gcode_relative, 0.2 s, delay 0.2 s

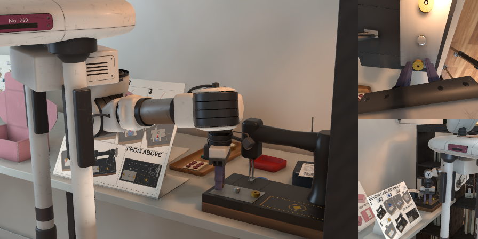R 564 -59 924, 1 -1 -100, -70 -71 0, 32. Base. Camera -306 -1258 1505, 50 82 -26, 85 -52 0

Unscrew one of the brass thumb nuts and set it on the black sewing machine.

G91 G1 X0.0 Y0.0 Z0.0 A0.0 B0.0 C-0.2 S0.0
